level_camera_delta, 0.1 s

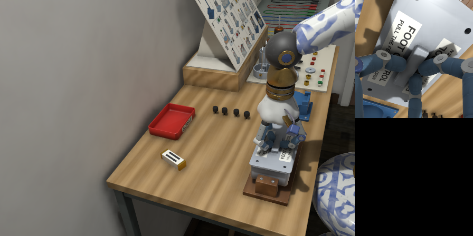R 182 559 625, -1 100 0, -91 -1 42, 16, tips 0 -19 132, 11 9 130, -11 9 130. Base. Camera 638, -6 59 81, 100 10 0

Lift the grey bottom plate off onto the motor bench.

R500492500500500500485t500509495i496492497m503493496 B500500500
